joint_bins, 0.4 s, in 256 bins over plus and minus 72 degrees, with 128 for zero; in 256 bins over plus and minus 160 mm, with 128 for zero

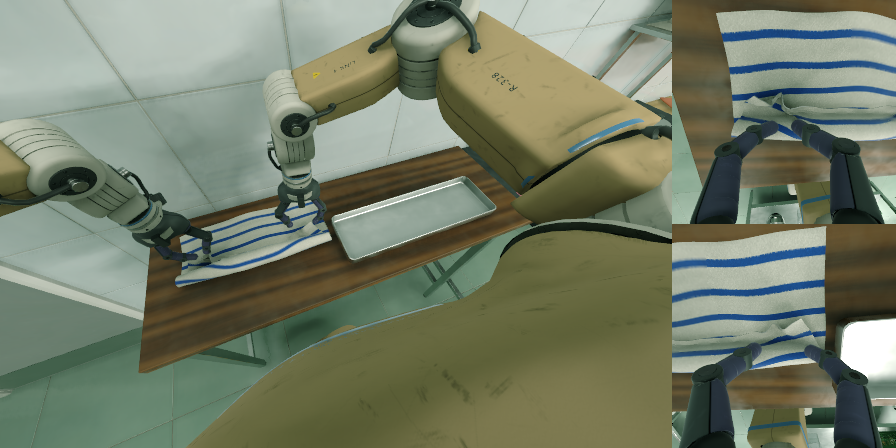R joints 101 11 -115 88 -64 11 -85, 416 -135 72, 1 5 -100, -31 -95 -5, 50, tips 0 -35 146, 0 32 147. L joints 100 7 -120 72 -59 21 -116, 458 121 72, -1 -12 -99, -8 -99 12, 14, tips 0 17 145, 0 -14 146. Torso joints 574. Base. Camera 81 -37 552, 49 -29 -82, -51 -86 0

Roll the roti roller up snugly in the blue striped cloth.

126 154 139 147 130 117 165 134 128 128 128 128 128 128 112 164 152 156 151 117 154 28 128 130 129 128 125 130 128 128 128 128
